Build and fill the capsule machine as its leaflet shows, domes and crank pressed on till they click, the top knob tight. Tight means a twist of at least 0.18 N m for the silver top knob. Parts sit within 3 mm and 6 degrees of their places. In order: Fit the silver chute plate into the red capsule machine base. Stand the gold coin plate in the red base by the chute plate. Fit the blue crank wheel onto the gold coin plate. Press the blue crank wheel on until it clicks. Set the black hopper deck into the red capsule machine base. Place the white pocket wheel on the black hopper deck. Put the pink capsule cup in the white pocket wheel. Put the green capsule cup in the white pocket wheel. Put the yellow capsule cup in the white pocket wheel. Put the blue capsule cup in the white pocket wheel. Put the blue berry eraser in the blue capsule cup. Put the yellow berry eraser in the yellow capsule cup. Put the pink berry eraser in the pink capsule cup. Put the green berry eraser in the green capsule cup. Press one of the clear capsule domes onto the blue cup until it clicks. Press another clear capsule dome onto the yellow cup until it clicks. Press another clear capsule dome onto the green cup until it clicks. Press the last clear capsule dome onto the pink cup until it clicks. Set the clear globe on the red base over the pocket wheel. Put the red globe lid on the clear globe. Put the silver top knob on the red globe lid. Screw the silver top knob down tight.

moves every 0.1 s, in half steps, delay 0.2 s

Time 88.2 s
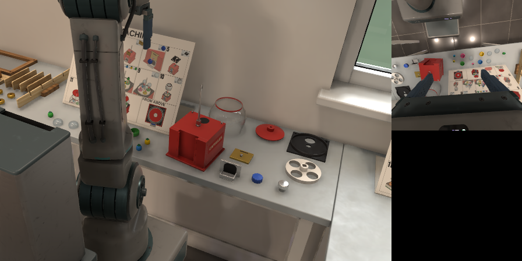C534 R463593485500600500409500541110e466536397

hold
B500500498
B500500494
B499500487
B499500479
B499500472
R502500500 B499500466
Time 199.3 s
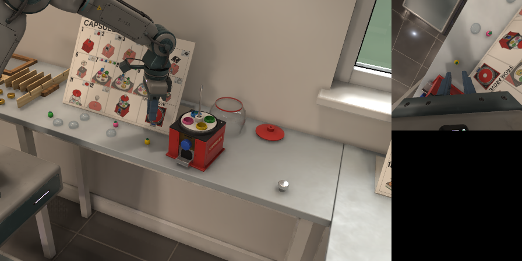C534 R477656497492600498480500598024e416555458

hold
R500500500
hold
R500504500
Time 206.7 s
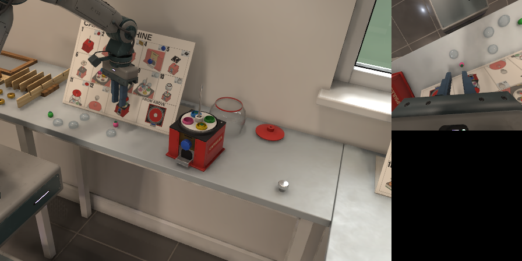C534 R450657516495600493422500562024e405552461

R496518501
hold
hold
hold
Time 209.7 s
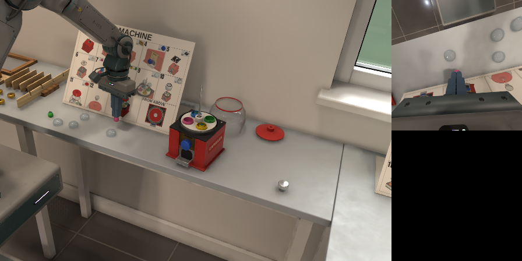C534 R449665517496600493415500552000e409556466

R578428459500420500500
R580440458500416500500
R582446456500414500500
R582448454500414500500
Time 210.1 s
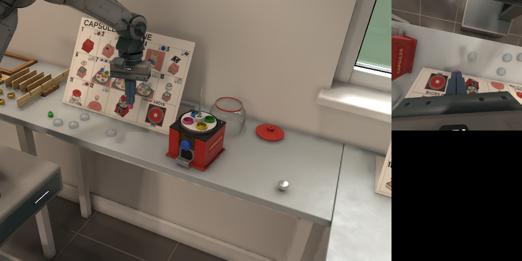C534 R463649510499600492400500504000e410552458

R582450454498414498500
R582454454500414498500
R582456454500412500500
R584460454500412500500
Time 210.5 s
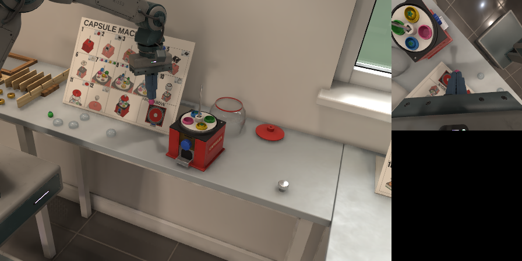C534 R479639500505600492415500447000e415551450

R584468456500414498500e534512474
R576488459500422498500
R565508466500434500500
R545530476500454500500
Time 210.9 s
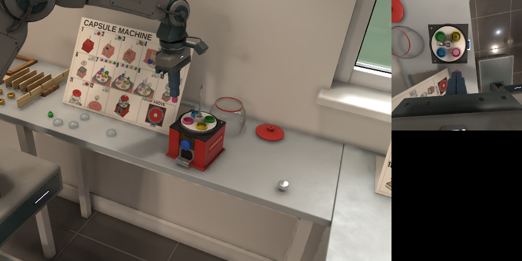C534 R496631491508600497461500408000e422552443

R526542487500474500500
R508532497
hold
R500500498
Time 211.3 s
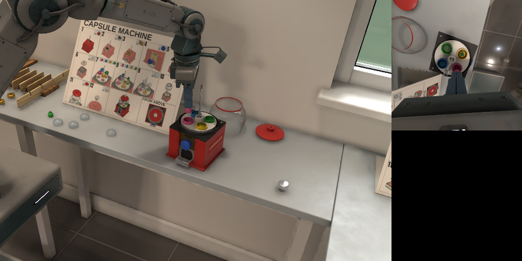C534 R504638486508600499488500401000e429556440

hold
hold
hold
hold
R500520500500500498500
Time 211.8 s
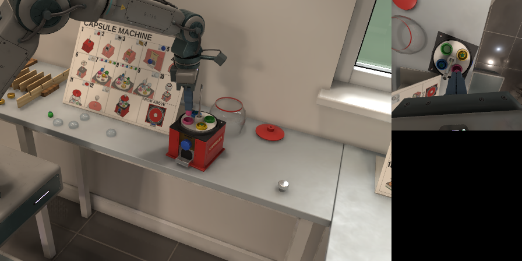C534 R505638486508600499488500401000e429557440

R500540500
R500544500
R500530500
R498514500
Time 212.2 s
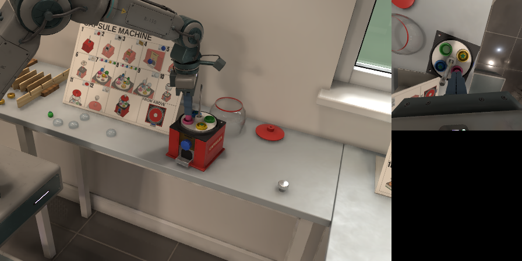C534 R505643486509600499488500401000e430557440

R498506500
hold
hold
R500498500500500500513
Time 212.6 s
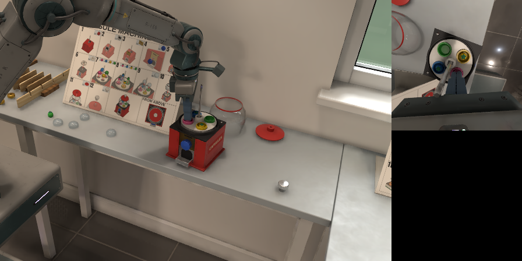C534 R505646486509600499488500401000e431558440

hold
hold
hold
hold
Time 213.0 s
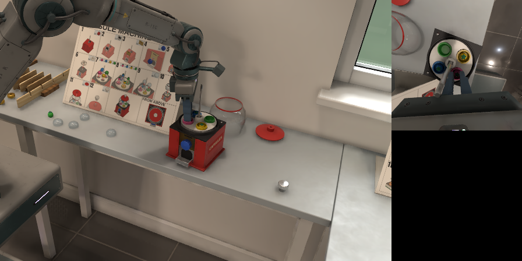C534 R505646486509600499488500401013e431558440

hold
R496474501500502500500
R489450505500506500500
R462440513500520500500
R435452522500538500500
R403470532500554500500
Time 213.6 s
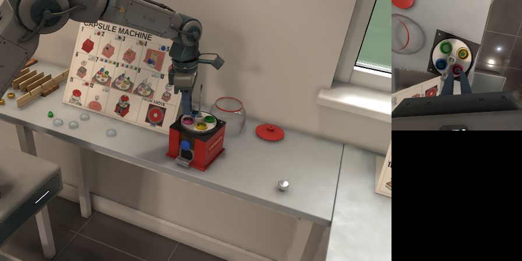C534 R503640487509600499485500401013e429557440

R382490539500566502500
R372506542500572502500
R371514544500574502500
R372518542500574500500
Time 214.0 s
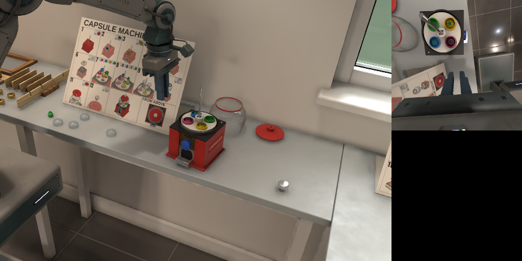C534 R483635494508600495448500415013e417549442

R374520542500574500511
R372522542500574502500
R374522542500574502500e453492520
R374524542500574502500
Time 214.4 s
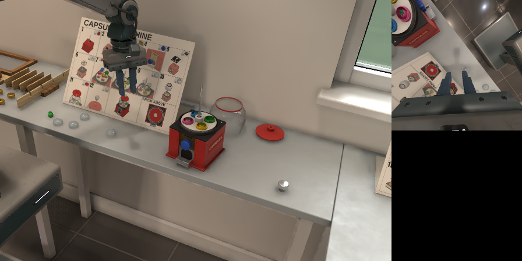C534 R457639504505600492412501452024e405545445

R373522544500574500500
R374524542500574502500
R374526542500574502500
R374532542500572500500
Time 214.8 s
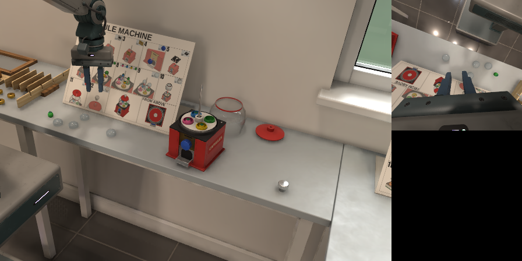C534 R431644513501600491400501502024e396544449

R376538541500570500500
R384550538502566500500
R399562534502560502500
R430568523500542502500
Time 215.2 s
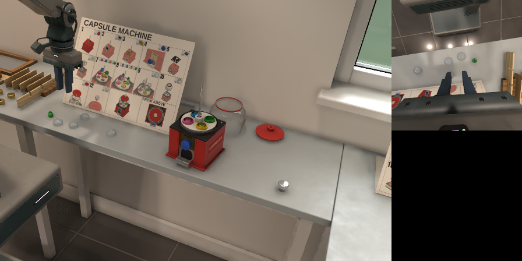C534 R406651522496600492413501549024e390544454

R462564511500522500500
R485540504
R496514501502502500500
R500500500
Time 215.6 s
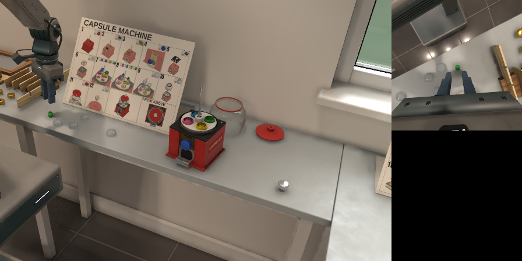C534 R393664526495600493428501570024e388548463

hold
R500502500
R500522500
R500542498
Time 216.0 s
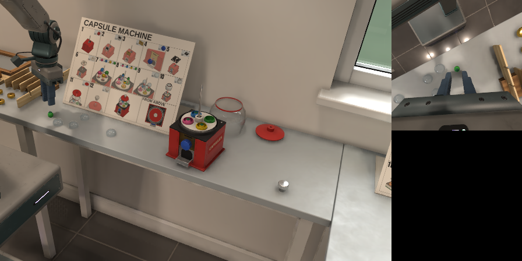C534 R393664527494600494428500570024e388548464

R500546498e500516528
R500532500
R500516500
hold
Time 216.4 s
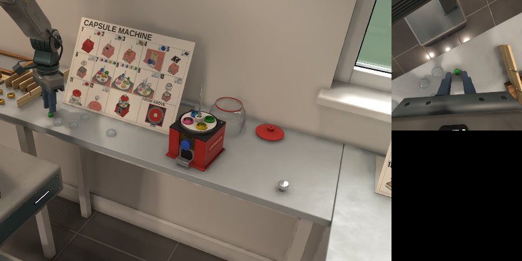C534 R393672526494600494428500570024e389551468

hold
hold
R500500500500500500476
hold
hold
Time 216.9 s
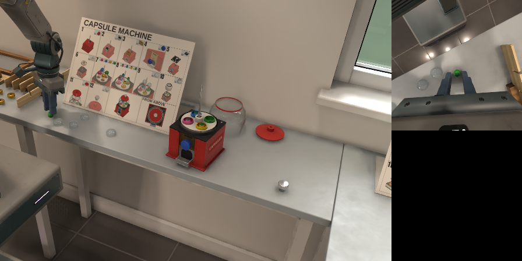C534 R393673526494600494428500570024e389551469

hold
hold
hold
R504474499
R514448498500502500500
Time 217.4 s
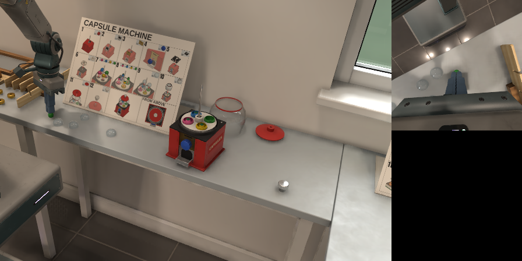C534 R393673526494600494428500570001e389552469

R543428493500506500500
R576426489500510500500
R607432485500514500500
R621444483500516500500
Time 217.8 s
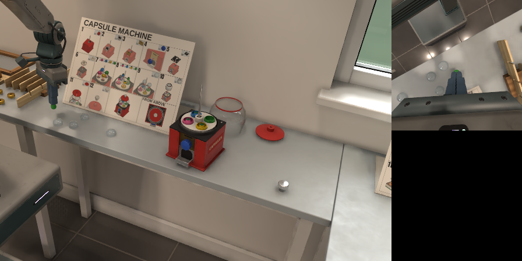C534 R399663526494600494430500572001e389548464

R630456480500516500500
R634462481500516500500
R634464479500518500500
R634466481498518500500
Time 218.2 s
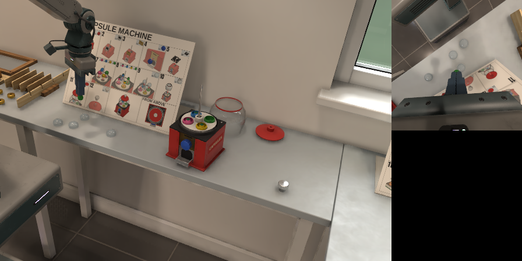C534 R424651521493600495438500579001e394546457

R634466481498516500500
R634468481500516500500e547522512
R634470479500518498500
R634470479500518498500
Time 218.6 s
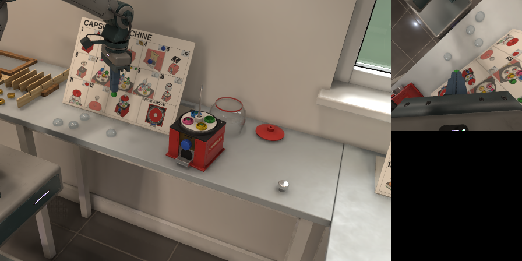C534 R451644517492600495448500586001e404549457

R634472477500518498500
R634472475500516500500
R633472472500516500500
R633476467500516498500
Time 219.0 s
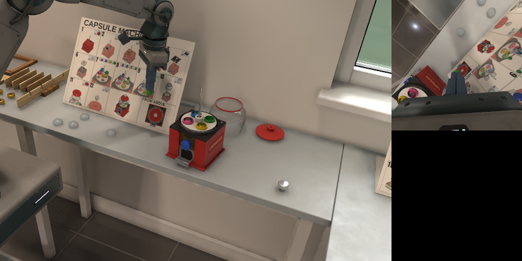C534 R478638512492600496460500592001e416556460

R631482456500516498500
R622486445500516498500
R607498433500514500500
R586508428500510500500
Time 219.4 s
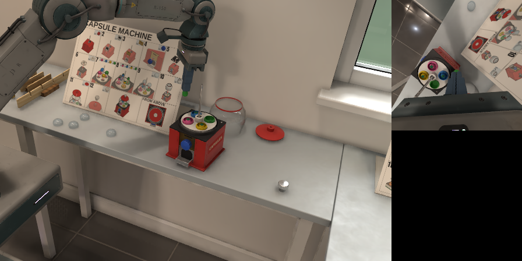C534 R505633503492600497470500596001e432568461

R553524444
R526530467500502498500
R507522489500502498500
hold
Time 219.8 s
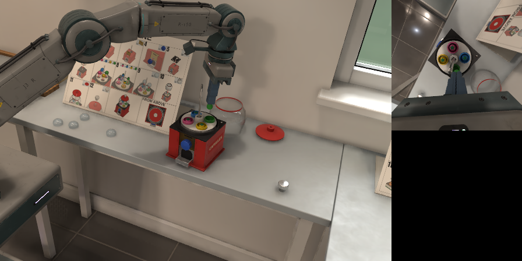C534 R520636491491600498476500597001e444579457

R500500500
hold
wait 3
R498520500
R498540500
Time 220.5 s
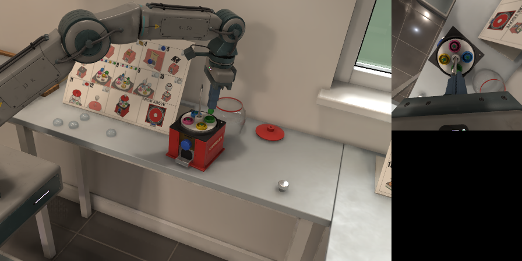C534 R520638490492600498477500597001e445579456

R498544500
R500530498
R500514498
hold
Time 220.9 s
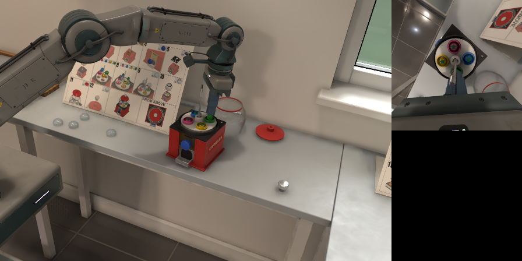C534 R520644490492600498477500597001e445579456

hold
hold
R500500500500500500512
hold
hold
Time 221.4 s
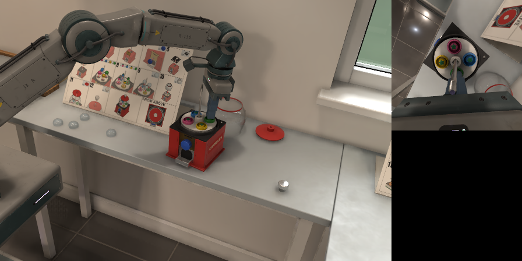C534 R520646490492600498477500597001e445579456

hold
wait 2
R500476502
R499452510502502496500
R494442533503504490500
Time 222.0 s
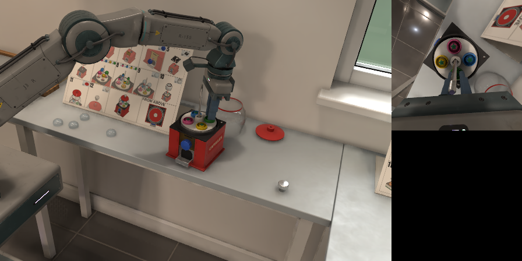C534 R520646490492600498477500597013e445579456

R483448554503506488500
R455464567501504492500
R427480565500500498500
R394494553499496506500e435448520
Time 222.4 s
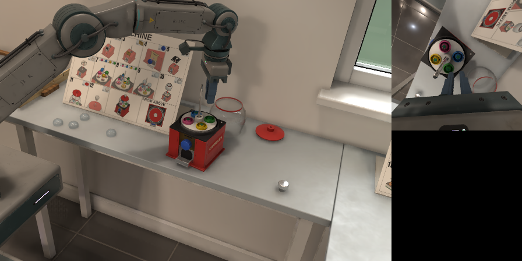C534 R518636498498600500480500598013e442576458

R374506536496494514500
R364514523496492518500
R361518515495490520535
R362524511495490520500
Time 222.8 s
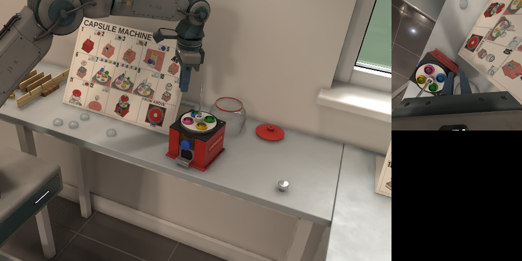C534 R496635508493600498477500597013e429566462

R360526506493490521500
R360526506493490521500
R362528505493490521500
R362530507493490521500
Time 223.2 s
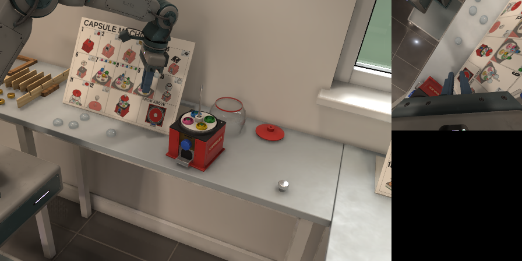C534 R468640510479598493470500596013e418557460

R364532505491490521500
R366536505491488521500
R366542505491488521500e473498519
R376554504492490519500e478506527
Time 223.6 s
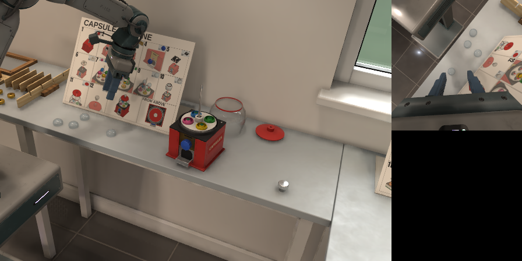C534 R440647512466593487463500593048e410553460

R393566504492492515500
R427570503495496511500
R462564501497498506500
R486540500
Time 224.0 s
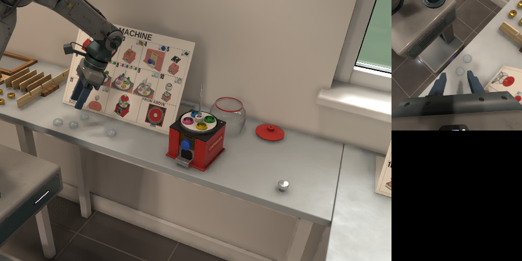C534 R416658514457588479457500590048e406554465

hold
hold
hold
hold
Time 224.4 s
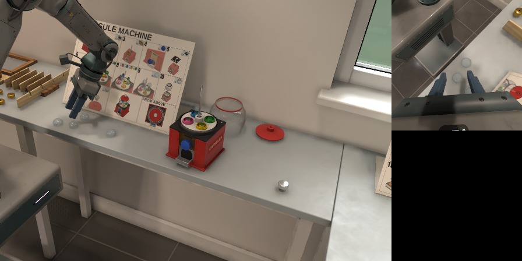C534 R413665514455587478457500590048e407557469

hold
R500528498
R500554498
R500560498500500502500
R500542500
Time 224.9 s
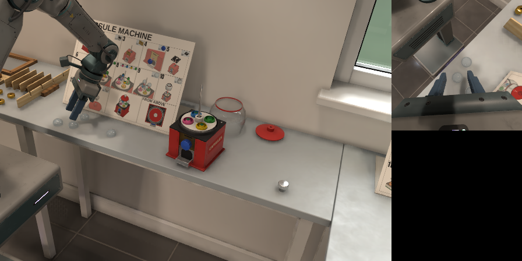C534 R413669514455587478457500590048e408557469

R500522500
hold
R500502500
hold
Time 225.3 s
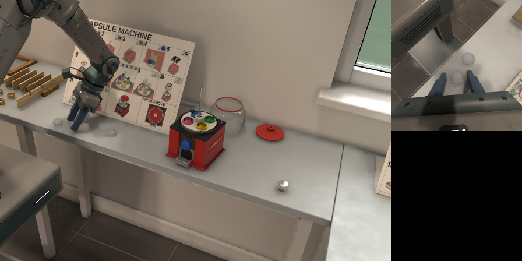C534 R413676514455586478457500590048e411562473

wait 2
R500498500500500500460
R500498500500500500460
R500500500500500500464
hold
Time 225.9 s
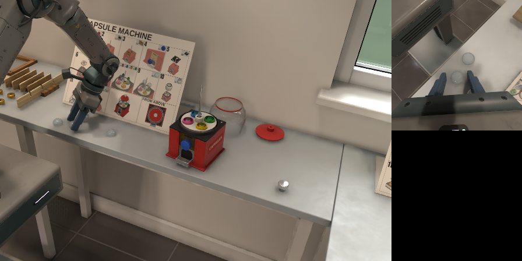C534 R413676514455586478457500590036e411562473

hold
hold
R504472499500498500500
R512444498500494500500
R539420493500482500500
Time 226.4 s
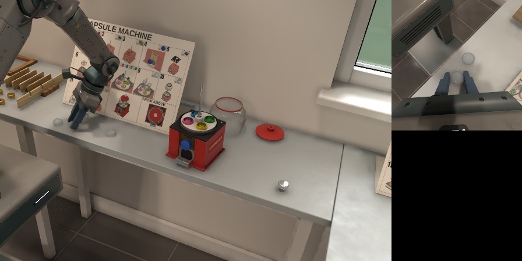C534 R413676514455586478457500590031e411562473

R568416488500470500500
R597422486500458500500
R609432484500452500500
R617442485498448500500
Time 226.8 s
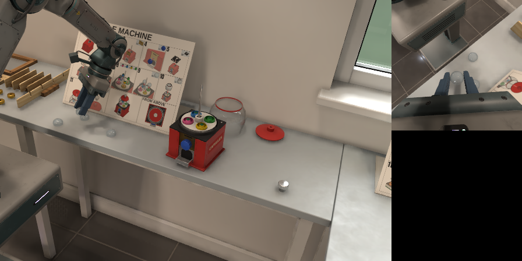C534 R423660512459587472444499583031e410558468

R621448485498446500500e529522512
R623452483498446500500e529524512
R623454483500446500500
R625454484500446500500
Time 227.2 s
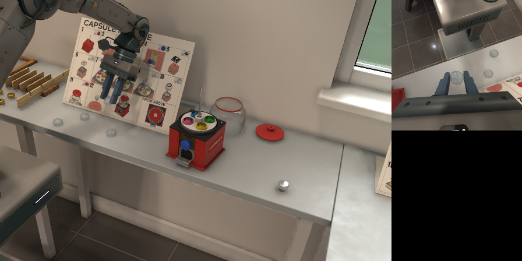C534 R447648509471586459418499557031e416561468

R625456486500446498500
R625458486500446498500
R625460486500446498500
R627464486500446498500
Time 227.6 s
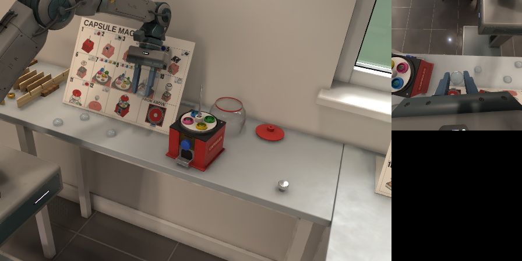C534 R472639505488587451403499523031e423566469

R625472486500446498500
R612490488498452500500
R596508490500460498500
R565532496500472498500
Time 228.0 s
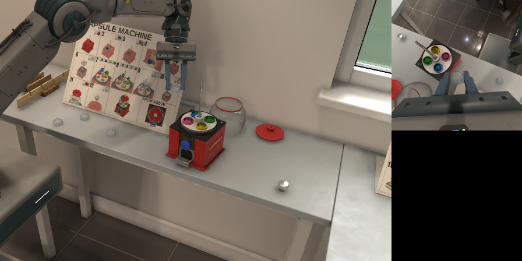C534 R498632501507587450401499486031e430573469

R535540496500484498500
R512532500
hold
hold
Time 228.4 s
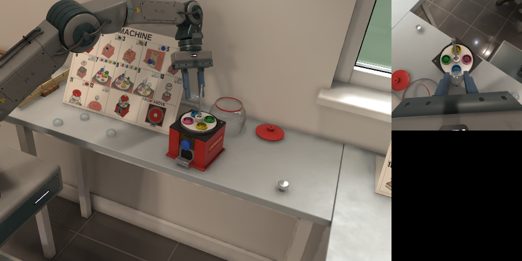C534 R509638500515586452405499469031e436578469

R498500500
hold
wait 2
R504510486
R507522475
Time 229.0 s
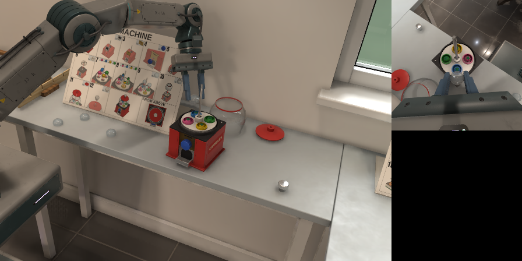C534 R509639500516586452405500469031e436578469

R510526469
R509522475
R506518485
R501512494
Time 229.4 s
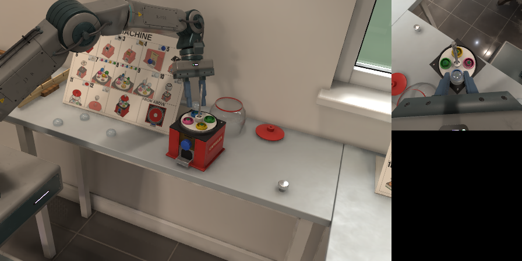C534 R511643496515586452405500469031e436577467

hold
hold
hold
hold
